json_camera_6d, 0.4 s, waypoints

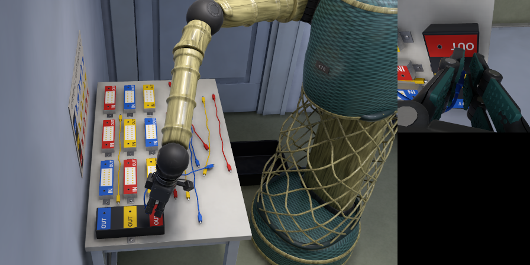R -131 226 1380, -27 68 69, -21 65 -73, 11. Camera 1219, 4 -73 -68
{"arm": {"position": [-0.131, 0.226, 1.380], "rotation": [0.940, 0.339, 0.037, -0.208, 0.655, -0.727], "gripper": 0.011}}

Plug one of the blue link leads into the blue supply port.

{"arm": {"position": [-0.235, 0.204, 1.392], "rotation": [0.888, 0.360, 0.285, -0.038, 0.677, -0.735], "gripper": 0.000}}
